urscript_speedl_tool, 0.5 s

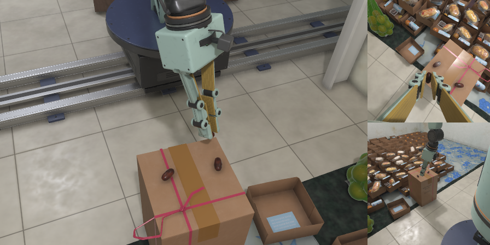R 71 595 574, 21 95 -23, -63 -4 -78, 16. Camera 977, 2 72 70, 100 -3 0

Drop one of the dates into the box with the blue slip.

speedl(in_tool([0.014, -0.017, 0.006, 0.00, 0.00, 0.00]), a=5)
rq_move(235)
